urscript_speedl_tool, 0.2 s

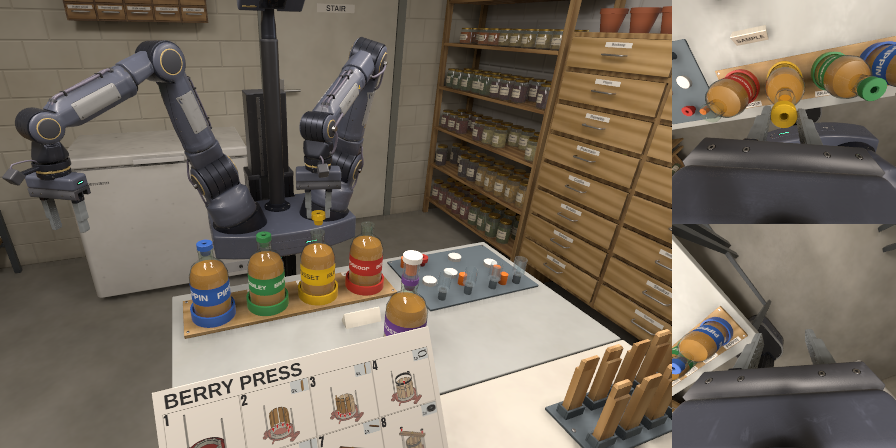R -596 416 835, 0 100 0, -99 0 16, 60. L -39 440 976, 0 100 1, -100 0 -8, 37. Base. Camera 1447, 1 43 90, 100 -2 0

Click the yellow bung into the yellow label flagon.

speedl(in_tool([0.000, 0.000, 0.000, 0.00, 0.00, 0.00]), a=5) # right
rq_move(115) # right
speedl(in_tool([0.000, 0.005, 0.007, 0.00, 0.00, 0.00]), a=5) # left
rq_move(192) # left
set_base([0.000, 0.000, 0.00])
